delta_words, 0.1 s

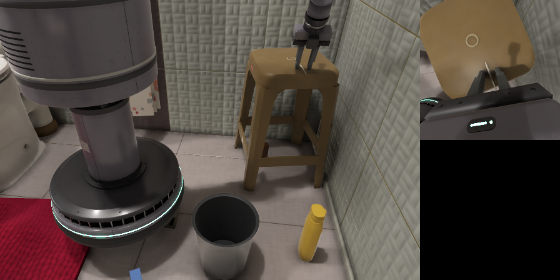R 322 366 968, 4 94 34, 99 0 -13, 30. Camera 897, 0 58 82, 100 0 0

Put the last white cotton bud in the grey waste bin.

R right 0 close 28
